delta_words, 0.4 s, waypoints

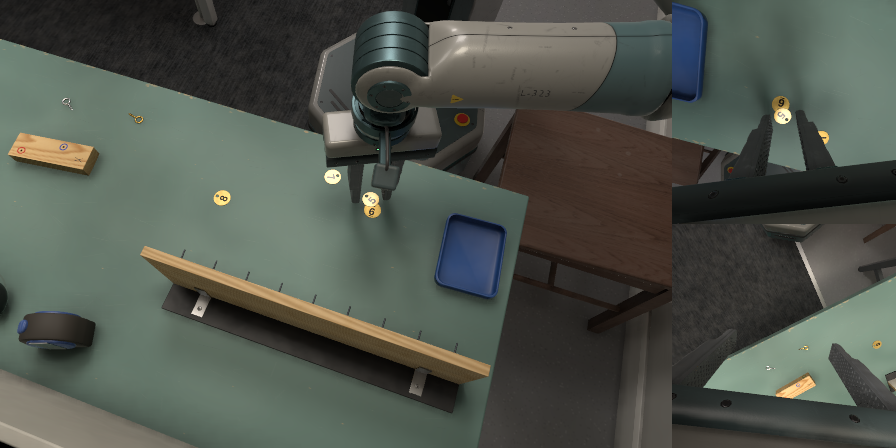R -287 400 548, 0 100 0, 58 0 -82, 128. L 54 593 301, 0 100 0, -99 0 -11, 33. Camera 620, 1 92 39, 100 -1 0

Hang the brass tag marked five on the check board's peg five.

R right 0 tipaway 0 L down 16 cw 1 tipleft 1
